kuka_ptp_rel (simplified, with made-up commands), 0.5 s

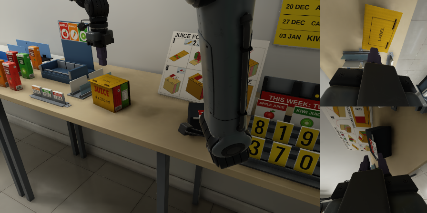R joints -9 40 -54 62 8 48 112, 269 -235 100, 58 76 -29, -18 -23 -96, 26. L joints -37 42 -19 121 -44 -63 11, 133 256 179, 0 0 -100, -95 -32 0, 0. Torso joints 774. Base. Camera -181 -636 458, 49 74 -46, 83 -55 1

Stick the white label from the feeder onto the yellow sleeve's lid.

R: PTP_REL {A1 4.54, A2 -8.60, A3 0.09, A4 -15.18, A5 -0.47, A6 12.31, A7 -0.90}
L: PTP_REL {A1 0.00, A2 0.00, A3 0.05, A4 0.01, A5 -0.07, A6 0.00, A7 0.03}
